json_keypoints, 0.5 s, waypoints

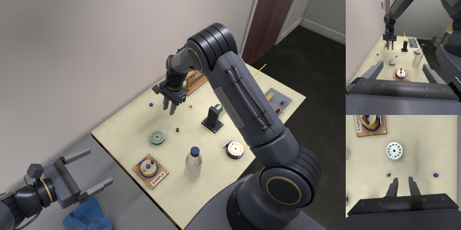R 543 -284 94, 0 26 -97, 100 -2 -1, 28. L 457 86 277, -8 -93 -35, -100 8 2, 110. Base. Camera 122 108 882, 41 -40 -82, -73 -69 -2
{"right": {"points": [542.9, -314.9, 210.4, 518.4, -283.8, 94.6, 566.9, -284.6, 94.3]}, "left": {"points": [466.7, 198.3, 319.5, 391.9, 91.7, 278.7, 521.4, 81.2, 275.6]}, "base": [0.0, 0.0, 0.000]}

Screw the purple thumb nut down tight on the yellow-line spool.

{"right": {"points": [669.5, -294.9, 171.3, 646.0, -301.0, 51.3, 689.9, -280.7, 51.4]}, "left": {"points": [466.8, 198.5, 319.4, 391.9, 91.9, 278.6, 521.5, 81.3, 275.6]}, "base": [0.2, 0.0, 0.000]}
